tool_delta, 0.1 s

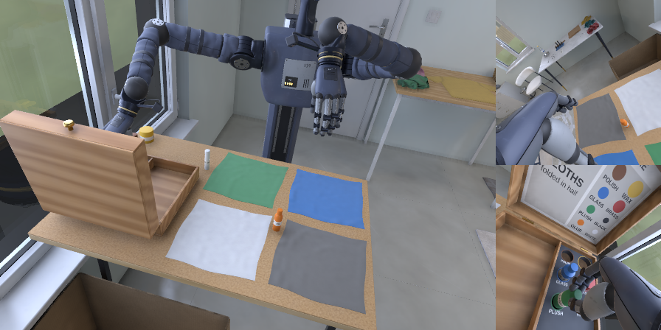R -344 636 885, 0 100 0, -49 0 -87, 10, tips 15 32 125, 24 54 125, 6 58 125, -10 43 56, -22 42 51. L 215 394 783, 0 100 0, 4 0 100, 96, tips 15 12 123, 21 -106 124, 4 -106 125, -13 -107 122, -28 -104 102. Base. Camera 1569, 5 58 81, 100 -9 0

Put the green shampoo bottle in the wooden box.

R500500505500500500490t500513497i499496499m500492496r500500500l500500500 L500500500
